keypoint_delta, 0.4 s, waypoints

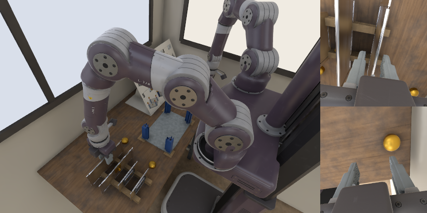R 325 703 895, 0 100 0, 53 0 85, 58. L -187 668 370, -1 100 0, -85 -1 53, 30. Base. Camera 756, 3 70 71, 100 -5 0

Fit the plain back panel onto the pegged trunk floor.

R500500500 L501500500525500484475500516 B500500500
